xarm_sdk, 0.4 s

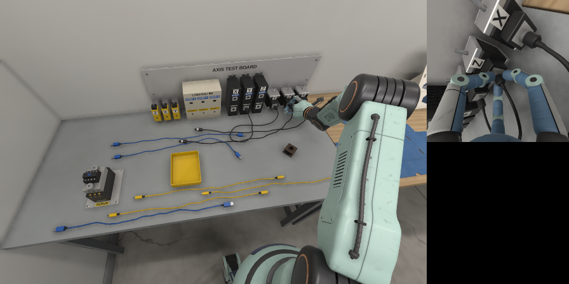R 686 -300 896, 86 3 -50, -50 -2 -86, 17, tips 0 -14 142, 15 10 145, -15 9 145. Base. Head -8 54. Camera 43 200 1542, 58 -8 -81, -14 -99 0
arm.set_servo_cartesian([685.5, -299.6, 896.5, -120.3, -0.3, -87.8])
arm.set_gripper_position(100)
arm.move_thumb(0.0, -13.8, 142.5)
arm.move_index(15.1, 9.6, 145.4)
arm.move_middle(-14.7, 9.2, 145.4)
base.move(0.0, 0.0, 0.0)
head.move(-8.0, 53.9)

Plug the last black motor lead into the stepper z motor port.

arm.set_servo_cartesian([675.8, -299.9, 900.6, -120.3, -0.2, -87.8])
arm.set_gripper_position(202)
arm.move_thumb(0.0, -24.8, 146.6)
arm.move_index(21.5, 12.6, 145.9)
arm.move_middle(-21.3, 12.2, 145.9)
